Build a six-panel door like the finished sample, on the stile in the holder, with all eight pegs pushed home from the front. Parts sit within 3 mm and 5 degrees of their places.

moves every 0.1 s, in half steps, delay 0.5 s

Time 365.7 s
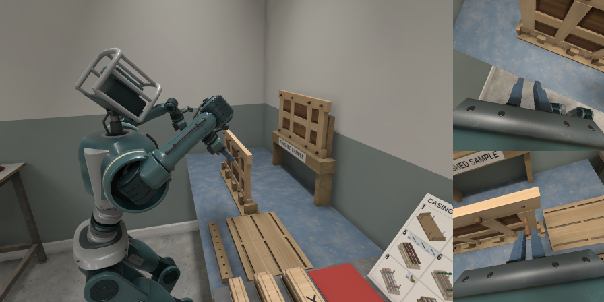C519 R504606521562577514521500402012e492537446 L445601596531591528539514409021e358578589

R520500504
R520500504
R514502503
hold
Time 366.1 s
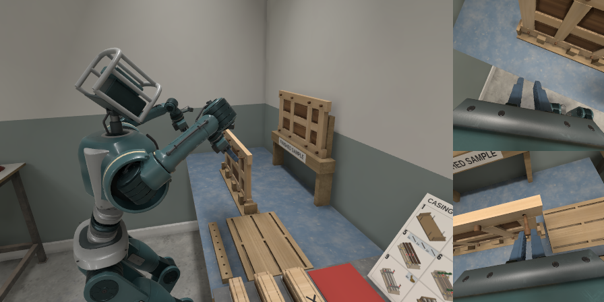C519 R509606522560579513521500402012e494539445 L445601596531591528539514409021e358578589

hold
R508502501
R512500503
R516500503
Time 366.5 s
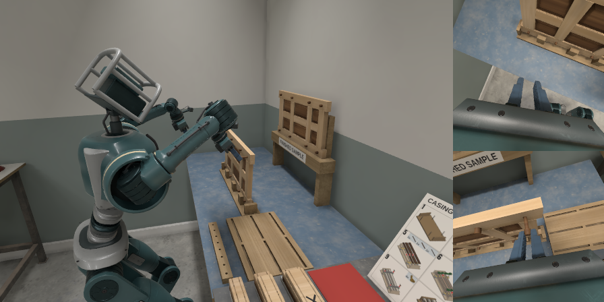C519 R513606522560579513521500402012e495540445 L445601596531591528539514409021e358578589

R516500503
R522500504
R529500506e500502502
R520500504
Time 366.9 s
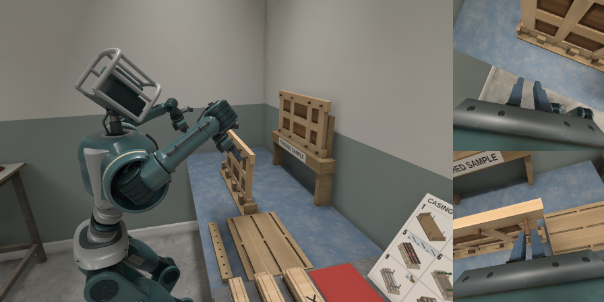C519 R514606523560579513521500402012e495540445 L445601596531591528539514409021e358578589

hold
hold
R498500500
R490500499
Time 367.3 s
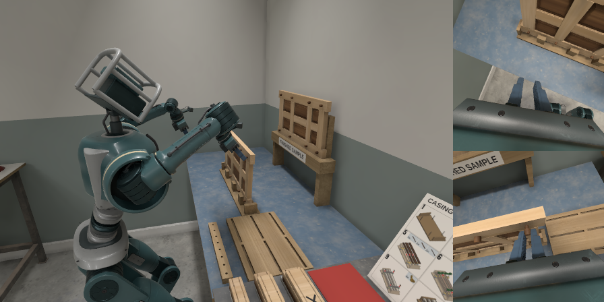C519 R519606524560579513521500402012e496541445 L445601596531591528539514409021e358578589

R486500497
R486500497
R490500497
R494500498500500500514
R498500500500500500510
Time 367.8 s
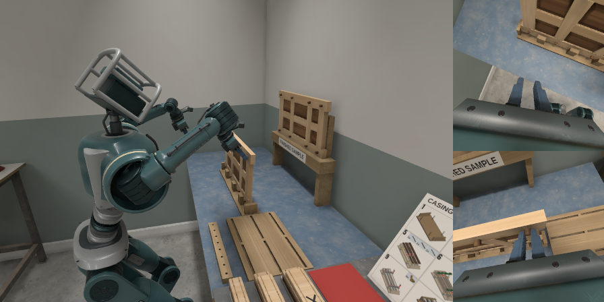C519 R519606524560579513521500402012e495541445 L445601596531591528539514409021e358578589

hold
hold
R496498498
R473488494
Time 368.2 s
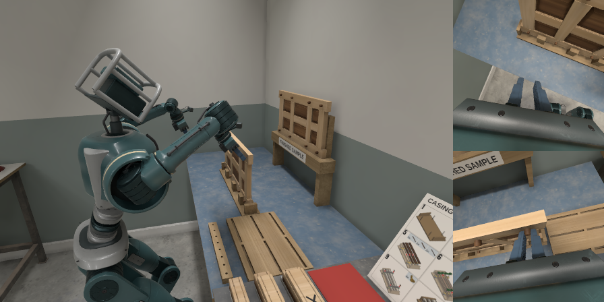C519 R516606523560579513521500402016e495540445 L445601596531591528539514409021e358578589

R447474488
R424454484
R416438483498500500540e467454493
R412430481498500500540e461450493
